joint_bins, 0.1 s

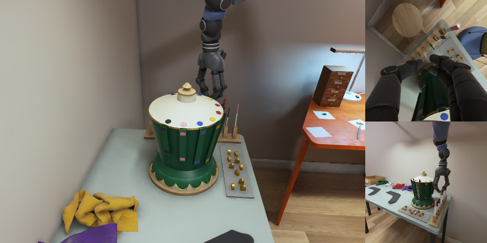R joints 117 24 -128 95 -66 24 -11, 812 -161 213, -5 -4 -100, -98 21 4, 12, tips 0 -18 177, 15 17 178, -15 16 178. Torso joints 718. Base. Camera 371 604 619, 51 -69 -52, -79 -61 3

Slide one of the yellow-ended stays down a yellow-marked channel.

128 128 128 128 128 128 128 20 128 128 128 128 128 128 128 128 128 128 128 128 128
